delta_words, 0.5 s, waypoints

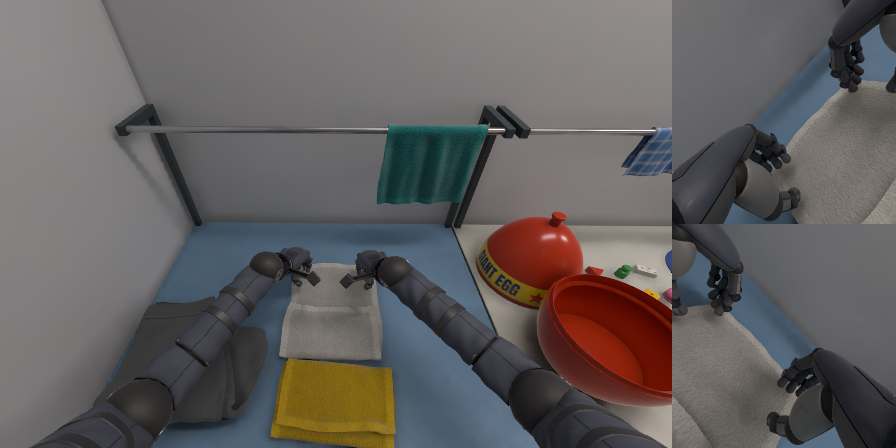R 80 670 510, -4 99 13, -24 -14 96, 33, tips 15 22 125, 21 71 126, 4 71 125, -13 72 122, -27 74 109. L -96 670 520, 4 99 13, -31 13 -94, 33, tips 15 -23 124, 21 -71 125, 4 -71 125, -13 -72 121, -28 -74 109. Base. Head 0 42. Camera 1494, 0 67 74, 100 0 0

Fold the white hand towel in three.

R right 3 up 4 away 48 tipnear 4 cw 2 tipright 1 close 1t500501500i500500500m500499500r500500500l500500500 L left 3 up 3 away 44 tipnear 4 ccw 2 tipleft 2 open 1t500500500i500500500m500500500r500500500l500500500 B500500500
